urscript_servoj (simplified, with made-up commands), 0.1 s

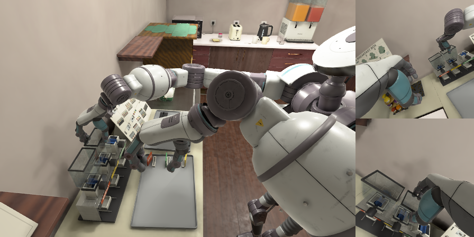R joints 107 27 -77 70 -126 80 -126, 946 -145 310, 1 -1 -100, 98 -22 2, 50, tips 21 24 153, 33 94 155, 9 94 154. L joints 125 54 -80 109 76 -77 46, 716 187 491, 16 -3 -99, -97 20 -16, 50, tips 21 -23 153, 34 -93 154, 9 -93 154. Torso joints 520. Base. Camera 727 517 867, -15 -79 -59, -98 18 1
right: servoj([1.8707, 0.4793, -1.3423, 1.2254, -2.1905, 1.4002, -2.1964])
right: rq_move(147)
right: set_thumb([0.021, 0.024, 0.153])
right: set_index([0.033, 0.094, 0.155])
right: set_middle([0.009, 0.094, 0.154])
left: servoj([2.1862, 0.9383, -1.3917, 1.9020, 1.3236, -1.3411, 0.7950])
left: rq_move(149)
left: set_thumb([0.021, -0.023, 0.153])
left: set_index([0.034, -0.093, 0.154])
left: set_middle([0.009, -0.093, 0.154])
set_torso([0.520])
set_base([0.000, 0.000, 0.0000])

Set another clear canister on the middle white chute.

right: servoj([1.8706, 0.4804, -1.3425, 1.2276, -2.1919, 1.3994, -2.1954])
right: rq_move(139)
right: set_thumb([0.021, 0.021, 0.153])
right: set_index([0.033, 0.096, 0.155])
right: set_middle([0.009, 0.096, 0.154])
